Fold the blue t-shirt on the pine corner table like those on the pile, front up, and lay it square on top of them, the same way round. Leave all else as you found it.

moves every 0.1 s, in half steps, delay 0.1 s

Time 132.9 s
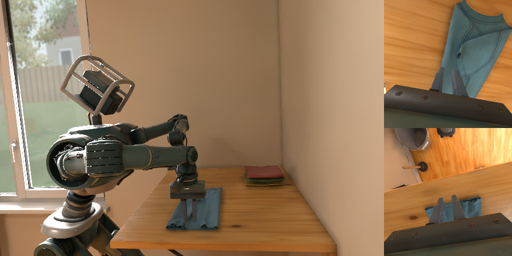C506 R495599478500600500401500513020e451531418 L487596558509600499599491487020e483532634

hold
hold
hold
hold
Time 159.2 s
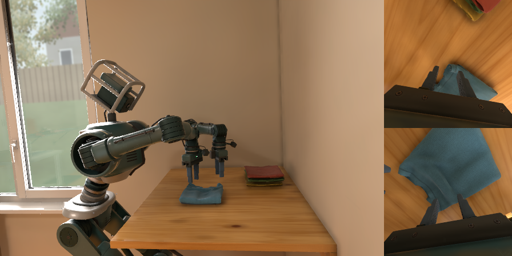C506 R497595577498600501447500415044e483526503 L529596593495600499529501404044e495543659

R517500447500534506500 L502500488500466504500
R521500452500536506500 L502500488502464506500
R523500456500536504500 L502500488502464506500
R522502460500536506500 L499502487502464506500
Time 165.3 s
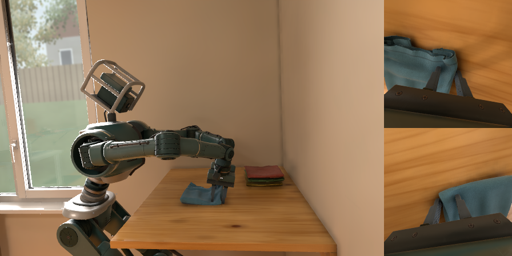C506 R522609546482598511402481511035e481537487 L527610579480598494597519485035e499550647

hold
R500506500
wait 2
R500506500500500500494 L498506501500500500492
hold
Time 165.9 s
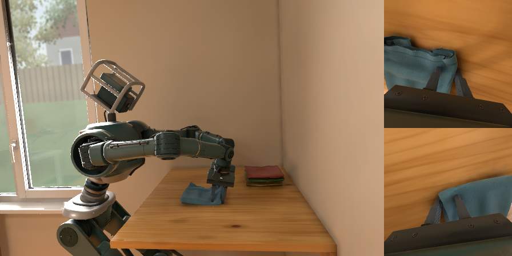C506 R522609546482598511402481511032e481537487 L527610579480598494597519485034e499550647

R500506500
L500506500
R500508500
L500508500
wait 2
R500508500501500502491 L500508500501500502491
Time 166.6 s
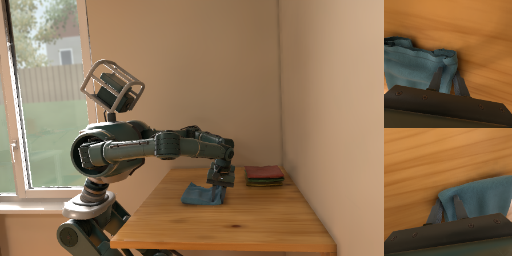C506 R521609546482598511402481511027e481537487 L526610579480598494597519485027e499551647

R500508500500500506500 L498508501501502508500
R497508499500498511500 L498506501503502512500
R497508499501498513500 L498506501501500513500
R497508499503500512500 L498506501501500513500
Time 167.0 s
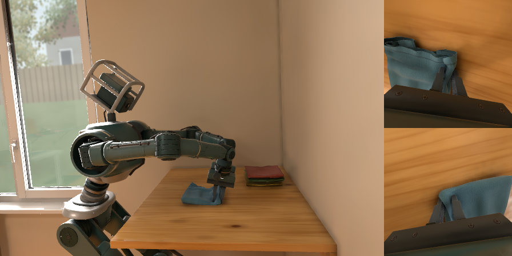C506 R521609546478597511403477510019e481538488 L526610579475597495596524485019e499551645

R498508501501500508500
hold
hold
hold
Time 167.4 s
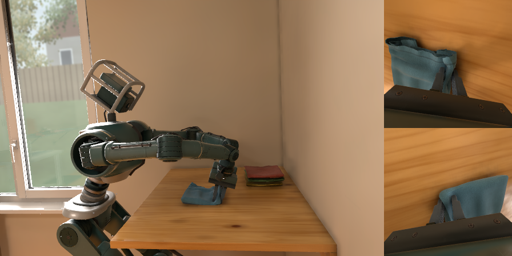C506 R521609546473595512405471510019e482540490 L526610579470595495595529485019e500552643

R497508499500500500491 L498508501501502502491
R497508499501500502491 L498508501501502502491
R497508499501500502491 L498508501501500502492
R502508499500500500494 L498506501501500502494
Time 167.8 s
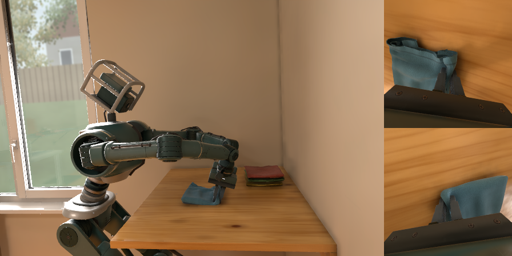C506 R521609546472595513405471510011e482540490 L526610579470595496594529484010e500552643

R502508499500500500495 L498506501500500500495
L500508500
hold
hold
R500502500 L498502501
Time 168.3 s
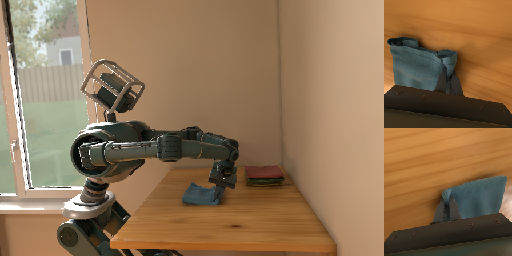C506 R521609546472595513405471510008e482540490 L526610579470595495594529484009e500552643

R498494501 L496494502
R497486499 L496486502
R496478500 L494478500
R496472500 L494470500
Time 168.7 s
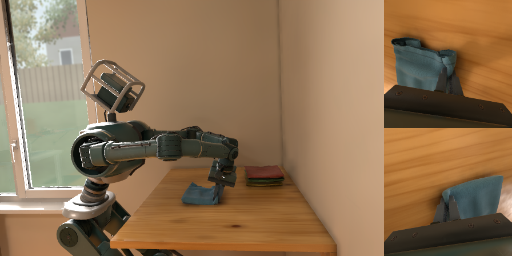C506 R520606546472595513405471510007e482538489 L525607579470595495594529484008e500550644

R496470502497500499500 L494468500
R494470502 L494470502
R494472500 L494472502
R496478500 L496476500
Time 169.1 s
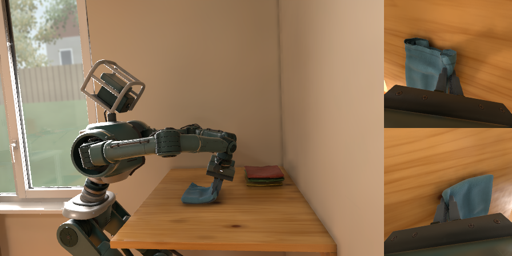C506 R519600546472595511405471510007e481535488 L524601580470595496594529484008e500548645

R497484499 L496484500503500501500
R498490501 L498492501
hold
hold
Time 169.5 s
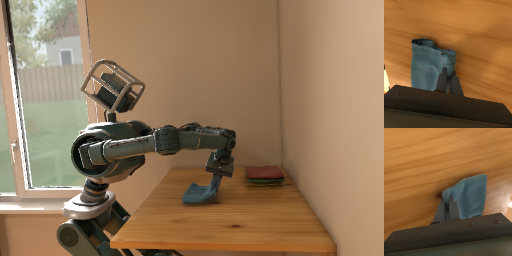C506 R518597546472595512405471510007e481533488 L523598580470595497594530485008e500547645

hold
R496494500 L494492500499500498500
R489484500499500498500 L490484502
R486474502500500496500 L486474502498498496500
R484470503500500496500 L481470501498498496500
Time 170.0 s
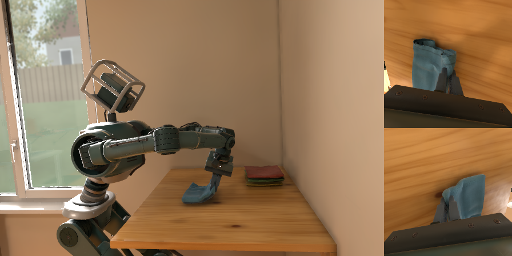C506 R517595546473596511405472510007e480532487 L522597580470595496595529485008e499546646

R481466501500500496500 L480466504498500494500e493476520
R477464503500500496500e487472486 L480464504498500494500
R477458503500502496500 L477458503500500494500
R477454503500502494500 L476454504500500494500
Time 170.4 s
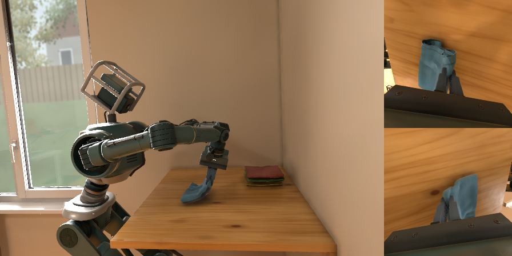C506 R513589547476597511404475510007e477528483 L518590580474597495596525485008e498541650

R476452504499500492500 L475454502500498494500
R476446504498500490500 L477448501498498490500
R476444504499502487500 L475444502497498488500
R476442504499502487500 L474442505498498486500
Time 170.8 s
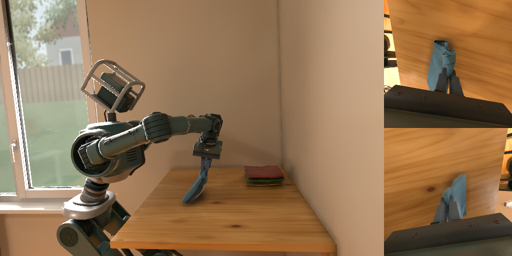C506 R507577548484598511402483511007e473518479 L512578581482598493598517486008e496535655

R479442502498502486500 L478442505498500486500
R484444503498500486500 L484444503498500486500
R492448501497500484500 L492448501497498484500
R500452500497502482500e478464499 L500452500499498481500
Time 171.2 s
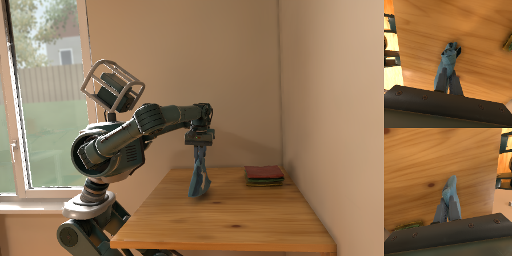C506 R503566548494599510401492512007e469513478 L508567582491599492599508486008e494530657

R506456500497502482500e478466500 L506458500499498481500
R508460499497502484500 L508462499497498484500
R511464500497502484500 L510464498497498484500
R511468500497502484500 L510468498497500484500
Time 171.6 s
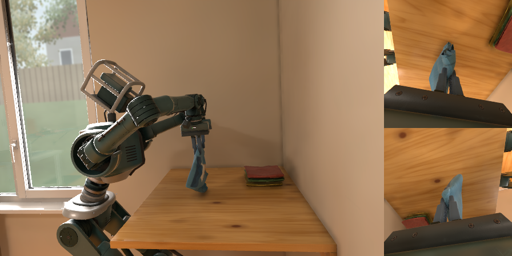C506 R504557548506599508401505513007e465506478 L509558581505599490599494488008e492525658

R511474500498500486500 L510472498498500486500
R512476497499500487500 L511476500499498487500
R512480497500502489500 L513482499500498489500
R512486497498502490500 L511486500499500492500
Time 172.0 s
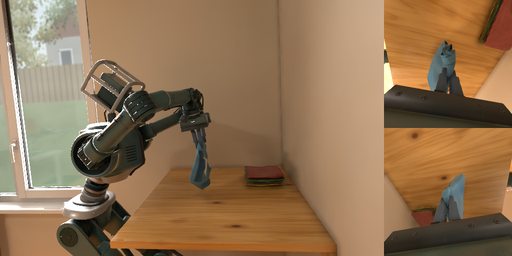C506 R506551548517598506402516514007e462503478 L511552581515598489598483489008e491521658

R508492499 L506492500500500494500
hold
L500500500
hold
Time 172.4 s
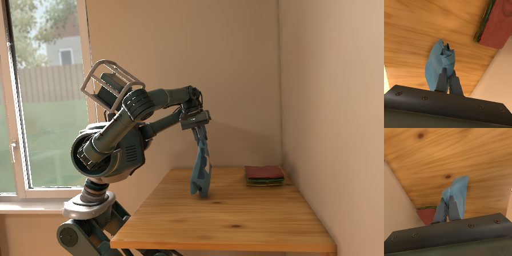C506 R508549548521598505403520515007e462502478 L513550581520597489597479489008e491521658

hold
L500500500
hold
hold
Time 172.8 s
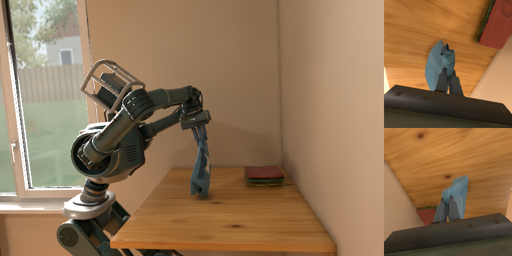C506 R508549548521598505403520514007e462502478 L513550581520597489597479489008e491521658

hold
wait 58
R510500498500500496500 L512500497499500498500
R520500496500502494500 L524500496498502494500
R530500494500504494500 L533500495499502492500e501498497
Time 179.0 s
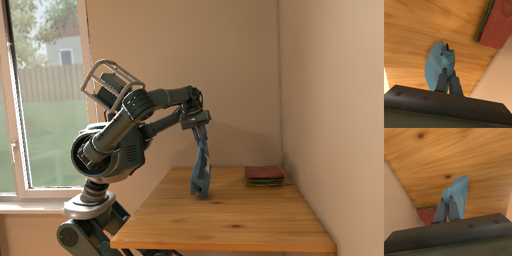C506 R509549547522597506403521514007e462502478 L514550581520597488597479489008e491521657

R534500494497504493500 L538500493499502492500e500496496
R540500492496504491500 L544500490499502492500
R543500493498506490500 L548500491498504490500
R548500491497506488500 L553500491497504488500
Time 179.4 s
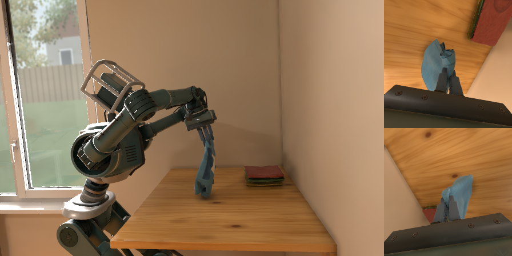C506 R516549546527596503405527517007e463503479 L522550579525596487596473488008e492521656

R550500490497506488500 L557500491497504488500
R554500490496506486500e508498514 L561500490496504486500
R558500489496506486500e509498516 L564498488496504486500
R561500490496508484500e510502518 L566498487496504484500
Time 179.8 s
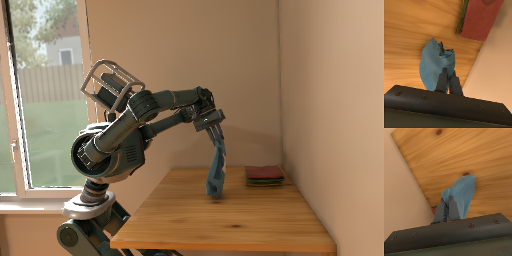C506 R527549544535594500408535520007e465503482 L534550577532593484593465486008e493522654

R562500487496508484500e512506519 L570500486496504484500
R564498488496508484500e515506520 L573500487496506484500
R564498488496508484500e515506520 L573498487496506484500
R564500488496508484500e516508522 L573498487496504484500
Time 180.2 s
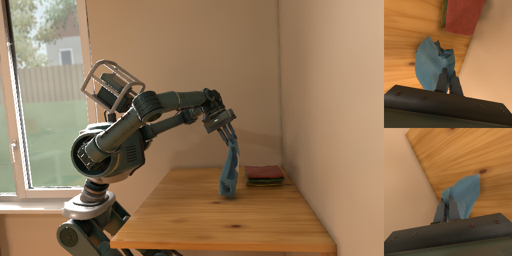C506 R540549542545589495414545524007e468504486 L548550574541589480588456484008e495524650

R564500488496506484500e514510522 L572500485496504484500
R564498486497506484500e516510523 L570498486497504484500
R562498487497508484500e515510524 L569498488497506484500
R560498488496508484500 L568496487496506484500
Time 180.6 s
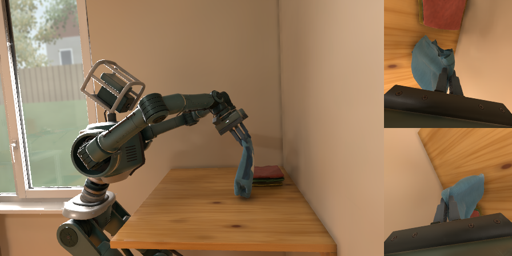C506 R554549539554584491421554527007e471506491 L564550571550584476582446482008e497526645

R558498489496506486500 L566498487496504484500
R554498490496506486500 L562498487496504486500
R552500489496506486500 L558498489496504486500
R548498491497506488500 L553498491497504488500
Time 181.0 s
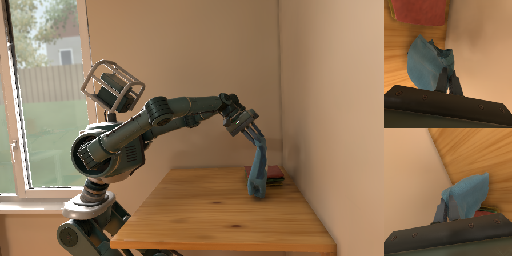C506 R566548537561578486428562530007e475509497 L578550568557578472576438481008e499528638

R544498492497506488500 L548498491497502488500
R540498492497506488500 L544498492498502490500
R534498492496504491500 L540498492496502491500
R530500494497502493500 L534498492497502493500
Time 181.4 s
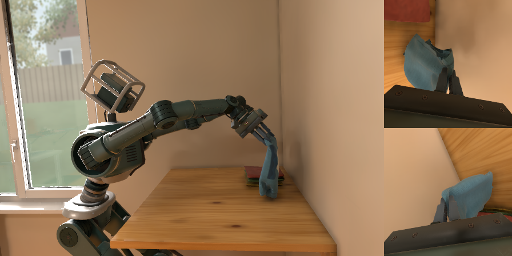C506 R576548535567572482435569531007e478512502 L588550566562573470570432480008e500530631

R524498494500502494500 L528498495500502494500
R514500496500502496500 L516498497
hold
L501498502499500498500
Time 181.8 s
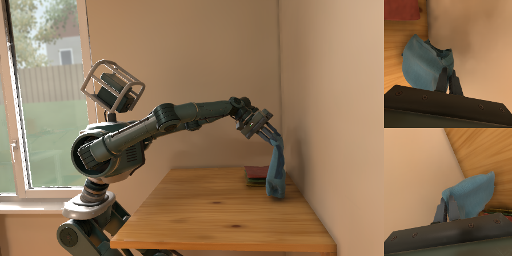C506 R581548534569569480438572532007e479515506 L594549565564570468567429480008e500531626

R500498500
R500498500
L500500500
hold
